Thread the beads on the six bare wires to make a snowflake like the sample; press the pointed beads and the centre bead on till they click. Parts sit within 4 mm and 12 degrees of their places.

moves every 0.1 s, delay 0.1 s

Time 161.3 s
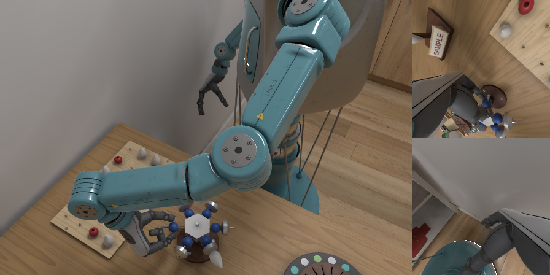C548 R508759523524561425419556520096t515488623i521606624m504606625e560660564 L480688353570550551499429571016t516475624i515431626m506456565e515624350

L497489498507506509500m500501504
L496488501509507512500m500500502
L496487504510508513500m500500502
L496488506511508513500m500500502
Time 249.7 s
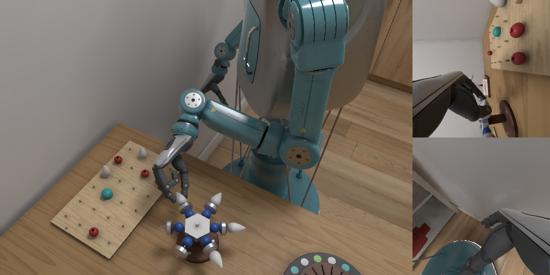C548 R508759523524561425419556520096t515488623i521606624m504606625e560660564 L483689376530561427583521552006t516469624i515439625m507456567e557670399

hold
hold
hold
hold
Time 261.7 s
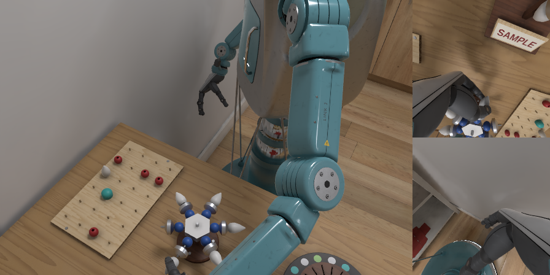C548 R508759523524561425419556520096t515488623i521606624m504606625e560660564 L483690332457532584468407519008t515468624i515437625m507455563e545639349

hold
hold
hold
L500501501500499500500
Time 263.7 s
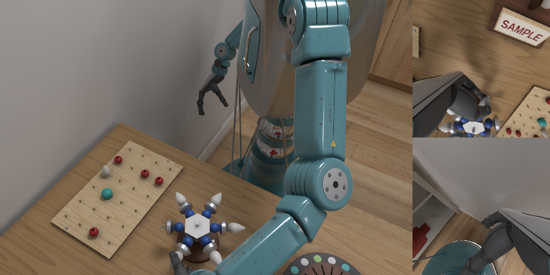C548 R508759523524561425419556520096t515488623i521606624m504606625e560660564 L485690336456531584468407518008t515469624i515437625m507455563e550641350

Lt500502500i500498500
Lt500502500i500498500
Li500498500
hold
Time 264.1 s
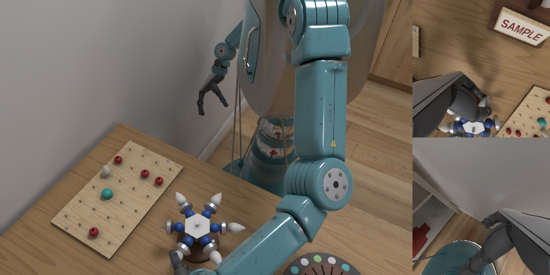C548 R508759523524561425419556520096t515488623i521606624m504606625e560660564 L485690336456531584468407518012t515472624i515434625m507455563e550641350

Lt500502500m500501502
Lm500501506
hold
Lm500500503
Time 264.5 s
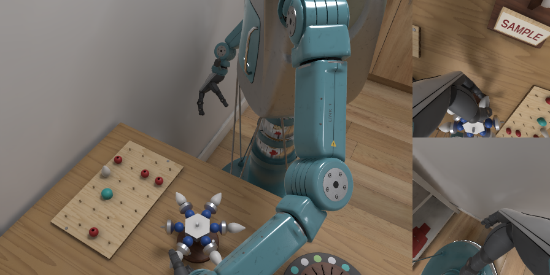C548 R508759523524561425419556520096t515488623i521606624m504606625e560660564 L485690336456531584468407518014t515473624i515433625m507456568e550641350

Lm499502504
L500500499m499501504
L499500498i500499500m500501504
L499500497m500500502
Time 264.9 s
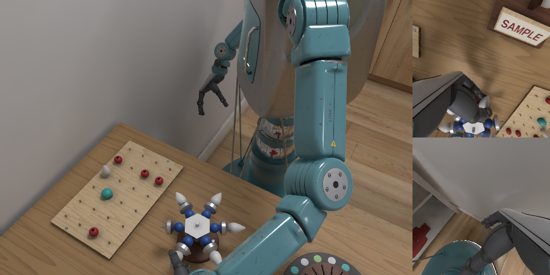C548 R508759523524561425419556520096t515488623i521606624m504606625e560660564 L485690336456531584468407518013t515473624i515433625m506458571e550641350

L498500496m500499502
L498500496
hold
Li500501500
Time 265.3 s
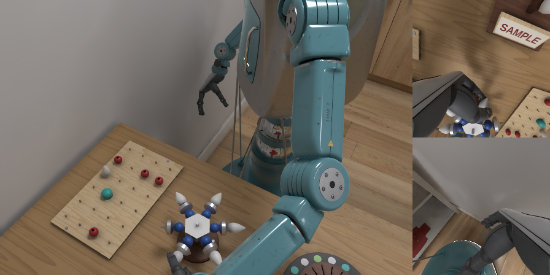C548 R508759523524561425419556520096t515488623i521606624m504606625e560660564 L484690334456531584468407518014t515473624i515432625m506457574e548640350

hold
Lm500500501
hold
Lt500495500i500505500
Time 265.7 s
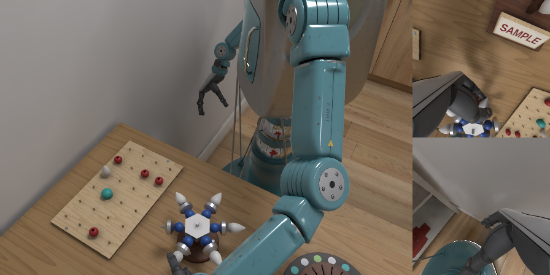C548 R508759523524561425419556520096t515488623i521606624m504606625e560660564 L484690334456531584468407518014t515473624i515432625m506457574e548640350

L500500501
L501500501i500505500
L501500501t500496500i500506500
L501500501t500496500i500506500
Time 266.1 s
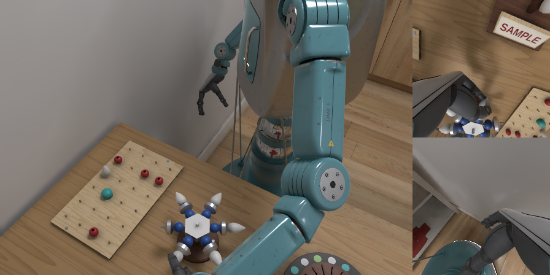C548 R508759523524561425419556520096t515488623i521606624m504606625e560660564 L484690334456532584468407518007t515469624i515437626m506457574e549641350

L501500502t500499499i500502499
L501500504t501485495i502515494m500500498
L502501506t503471487i506528486m500500497
L503501508t504459478i508538477
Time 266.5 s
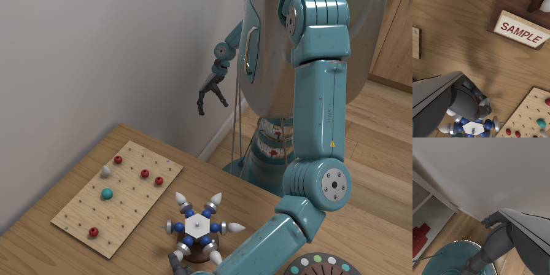C548 R508759523524561425419556520096t515488623i521606624m504606625e560660564 L484690335456532584468407518005t516468624i516440625m506457574e550641350

L504501510t504461479i508537478m500500497
L503501511i508537478m500500497
L503501510m500500497
L501501506i507538478m500500497
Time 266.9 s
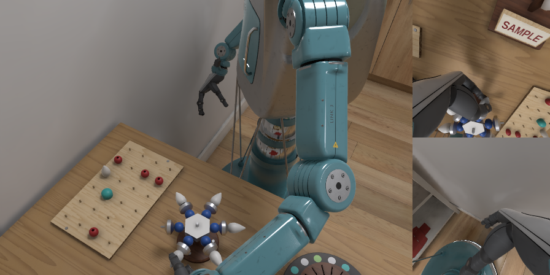C548 R508759523524561425419556520096t515488623i521606624m504606625e560660564 L485690335455532583469407519003t518466624i517440625m506456570e552642350

L499501501
L499500499m500500497
hold
Lm500500497
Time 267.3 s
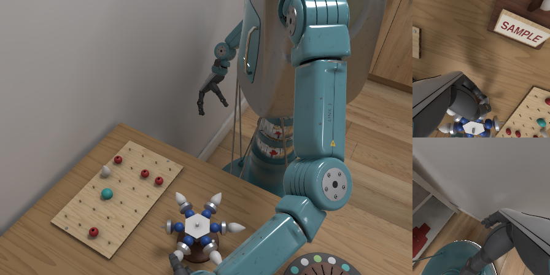C548 R508759523524561425419556520096t515488623i521606624m504606625e560660564 L485690335456532584468407518003t517466624i516440625m507456566e550641350

hold
Lt505462480m500499497
hold
hold
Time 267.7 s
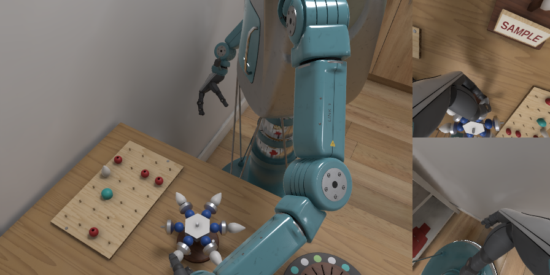C548 R508759523524561425419556520096t515488623i521606624m504606625e560660564 L485690335456532584468407518004t517466624i516440625m507456563e550641350

hold
L500500500
Lt504467484i506532483m500499499
L499500499t503474489i505526488
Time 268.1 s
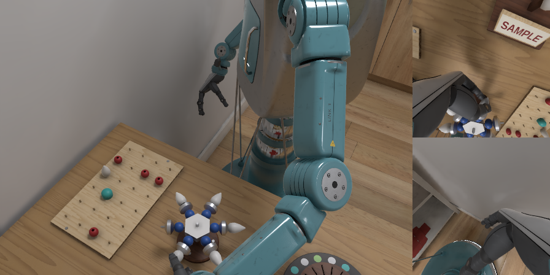C548 R508759523524561425419556520096t515488623i521606624m504606625e560660564 L485690335456531584468407518004t517466624i516440625m507455563e550641350

L499500498t502481493i503519492
L498500497t501487496i502513496
L498500496t502490497i502510497
Lt502492498i501508498
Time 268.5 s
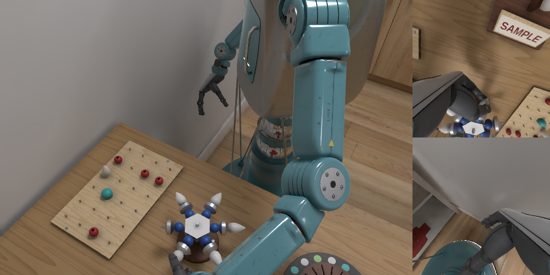C548 R508759523524561425419556520096t515488623i521606624m504606625e560660564 L484690334456531584468407518005t516467624i516440625m507454562e548640350

L499500498t503494498i501506498
Lt502495499i500504499m500500501
Lm500501502
Lt501496499i500503499
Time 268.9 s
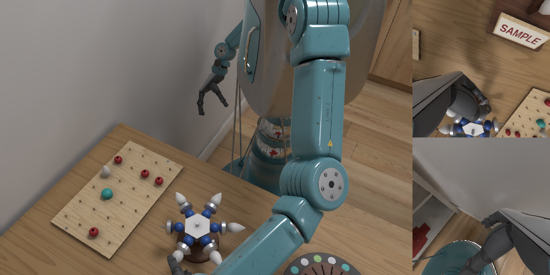C548 R508759523524561425419556520096t515488623i521606624m504606625e560660564 L484690334456531584468407518005t517467624i516440625m507455563e548640350

Lm500501502
Lt501497499m500500502
Lt501496499m500500502
hold
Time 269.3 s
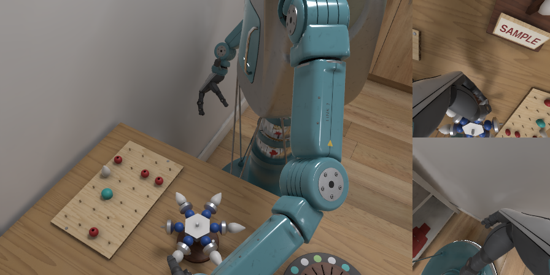C548 R508759523524561425419556520096t515488623i521606624m504606625e560660564 L484690334456531584468407518004t517467624i516440625m507456565e548640349

hold
Lt500498500i500502500
L501500499t500499500i500501500
L501499499t500501500i500499500
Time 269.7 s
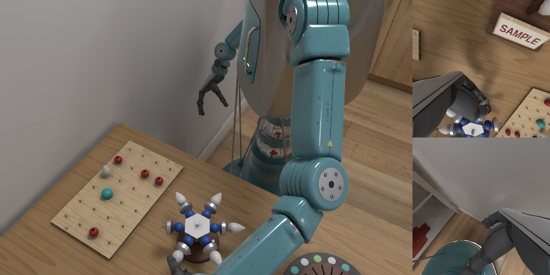C548 R508759523524561425419556520096t515488623i521606624m504606625e560660564 L484690334456531584468407518005t517467624i515439625m507456566e548640349

L501499499t500502500i500498500
L501499498t500503500i500497500
L501499497t500503500i500497500m500500499
L503496494499501501500t500505500i500494500m500500502
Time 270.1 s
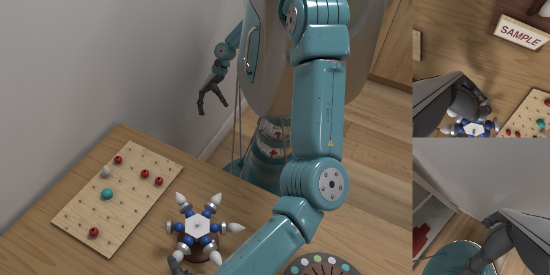C548 R508759523524561425419556520096t515488623i521606624m504606625e560660564 L484690333456531584468407518009t517470624i516437625m507456566e548640349

L504492492498502502500t499505500m500501505
L503484494496504506500m500500504
L500478499494506510500m499499504
L495476508492508512500t499501500m500500502
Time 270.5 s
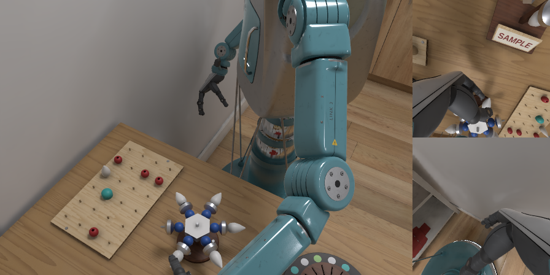C548 R508759523524561425419556520096t515488623i521606624m504606625e560660564 L485684331458533585477406525016t516474624i516432625m507456570e552638348

L489477517491509513500m500500502
L485484524491509514500m500500502
L482490527492509515500m500500502
L481495529492510515500
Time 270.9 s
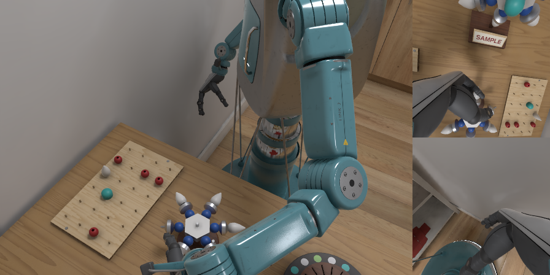C548 R508759523524561425419556520096t515488623i521606624m504606625e560660564 L480677340463536586501408539016t515475624i516432625m506456572e558642351

L481497529491510515500m500500502
L482500529491509515500
L482501530491509514500m500500501
L482502530491509514500
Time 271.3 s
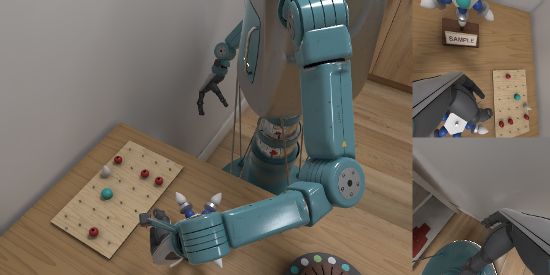C548 R508759523524561425419556520096t515488623i521606624m504606625e560660564 L473676351466539586524416548016t515475624i516432625m506456574e559647355

L481503529491509515500
L482504529491510515500
L482504529491510515500
L482505529491509514500
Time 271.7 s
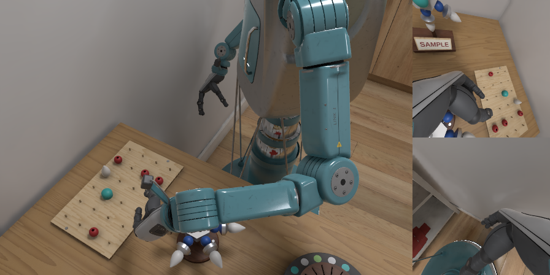C548 R508759523524561425419556520096t515488623i521606624m504606625e560660564 L465678364470544584548431553016t515475624i516432625m506456574e559653361

L482506529491509514500
L482506529491509515500
L482507529491509515500
L482507529491509514500
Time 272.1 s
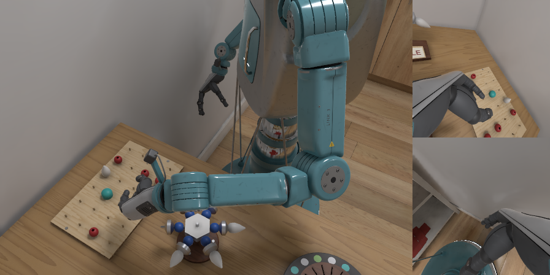C548 R508759523524561425419556520096t515488623i521606624m504606625e560660564 L457681378472550582571453553016t515475624i516432625m506456574e558659370

L482508529491509514500
L483509529491509515500
L483509529491509515500
L483511527490509514500
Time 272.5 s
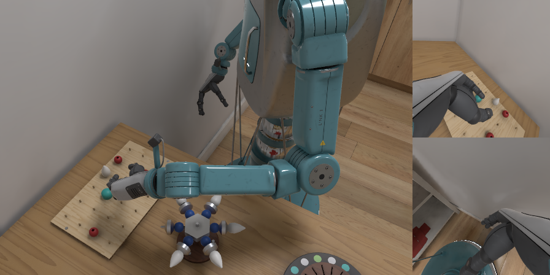C548 R508759523524561425419556520096t515488623i521606624m504606625e560660564 L450684389472554579584474548016t515475624i516432625m506456574e556662375

L484512525491509514500
L488514520493508512500
L493514514494506509500
L497509507496503505500
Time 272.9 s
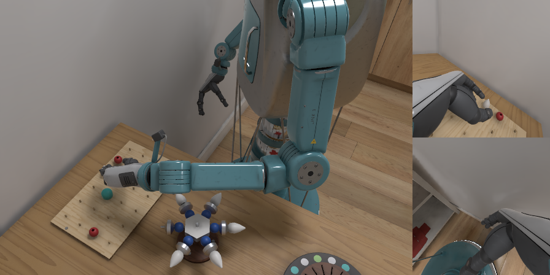C548 R508759523524561425419556520096t515488623i521606624m504606625e560660564 L444690400471558576593498537016t515475624i516432625m506456574e553665380

L499503502499501502500
hold
hold
hold
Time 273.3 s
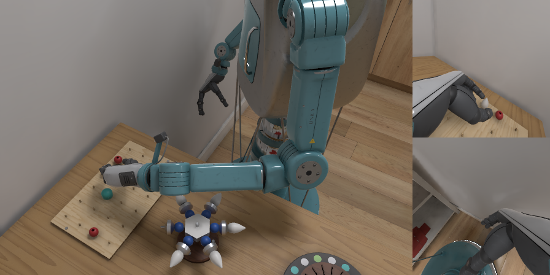C548 R508759523524561425419556520096t515488623i521606624m504606625e560660564 L444691400470559575593500537016t515475624i516432625m506456574e553665381

L491502500
L483504500
L479509502
L481515504
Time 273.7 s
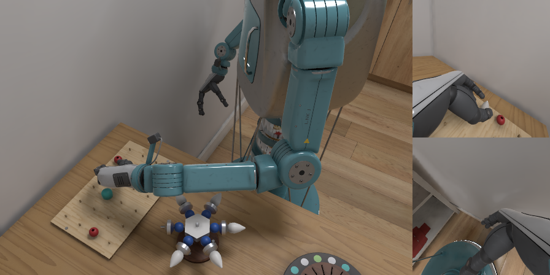C548 R508759523524561425419556520096t515488623i521606624m504606625e560660564 L439692400470559575593500537016t515475624i516432625m506456574e549665381

L487518505
L493518505
L497516504
L498513504
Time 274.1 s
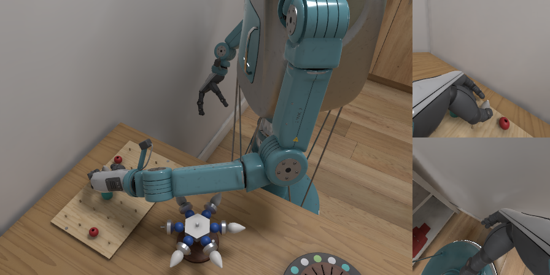C548 R508759523524561425419556520096t515488623i521606624m504606625e560660564 L434701402470559575593500537016t515475624i516432625m506456574e542666384

L499508503
hold
hold
hold
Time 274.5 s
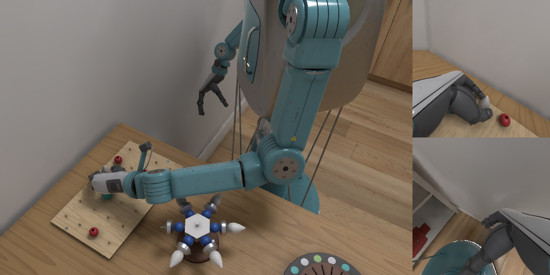C548 R508759523524561425419556520096t515488623i521606624m504606625e560660564 L434703403470559575593500537016t515475624i516432625m506456574e542666385

Lt500496500i500505500
hold
Lt500496500i500505500
Lt500496500i500505500
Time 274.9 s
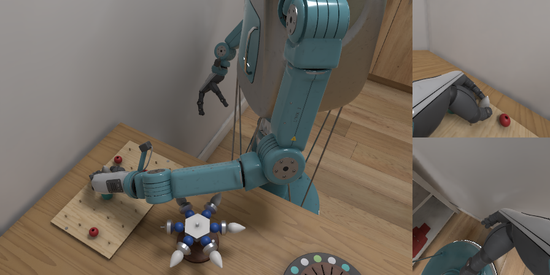C548 R508759523524561425419556520096t515488623i521606624m504606625e560660564 L434703403470559575593500537011t515472624i516436626m507456574e542666385

Li500505500
Lt500498500i500503499
Lt500495498i501507497m500500497
Lt500493498i501507497
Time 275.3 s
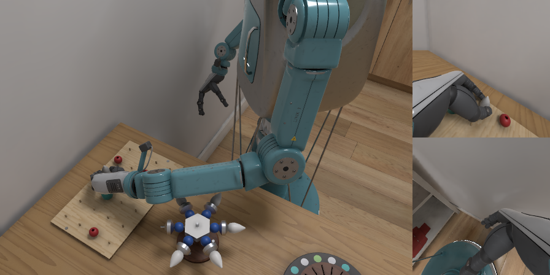C548 R508759523524561425419556520096t515488623i521606624m504606625e560660564 L434702403470559575593500537009t515471624i515437625m507456574e542666385

L500500500t500491498i501509498m500500497
L500498500m500500497
L500496499m500500497
L500494499m500500497
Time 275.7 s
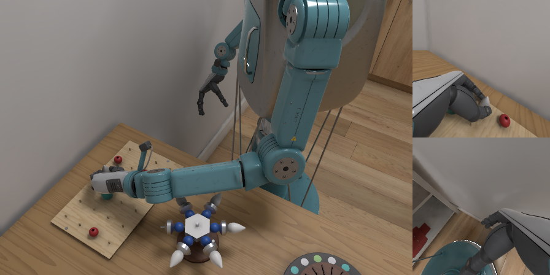C548 R508759523524561425419556520096t515488623i521606624m504606625e560660564 L434702403470559575593500537008t515470624i515438626m507456570e542666385

L500491500i501509497m500500497
L500488500500501498500t501491497m500500497
L501486498499502495500m500500497
L503484494498503491500t501490497m500500497
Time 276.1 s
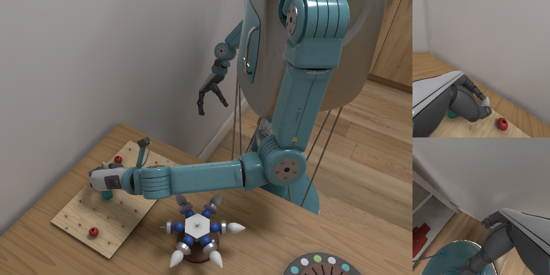C548 R508759523524561425419556520096t515488623i521606624m504606625e560660564 L434697403473560575593497535008t515470624i515439625m507456566e542665383

L506484489497504487500i501509497m500500497
L509485484497505484500t501489497i501510497
L511488481497505482500m500499498
L512490479497504481500
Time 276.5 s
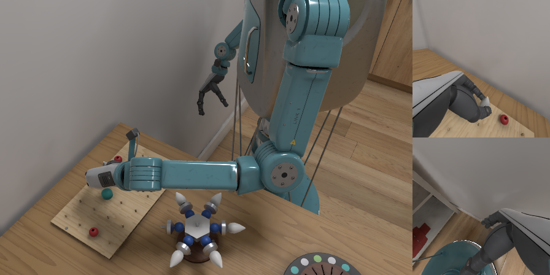C548 R508759523524561425419556520096t515488623i521606624m504606625e560660564 L438691396492567574593478530008t515470624i515439625m507455563e537660373

L513492478498503481500
L513494478498502481500
L514495478498501481500
L514496478498501481500
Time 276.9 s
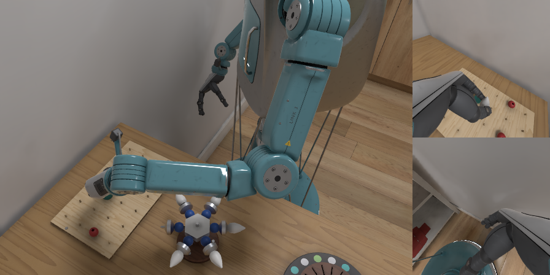C548 R508759523524561425419556520096t515488623i521606624m504606625e560660564 L445689387514569571584454529008t515470624i515439625m507455562e531653365

L514496478498500481500
L513497479498499481500
L513498479497497481500
L514499479497497481500
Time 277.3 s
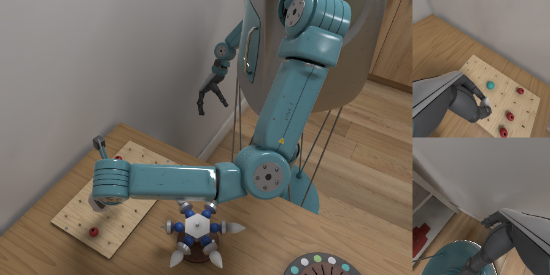C548 R508759523524561425419556520096t515488623i521606624m504606625e560660564 L451687377531565569567433532008t515470624i515439625m507455562e525646361

L514499479496496481500
L514499479495496482500
L514500480495496482500
L513501481494495482500
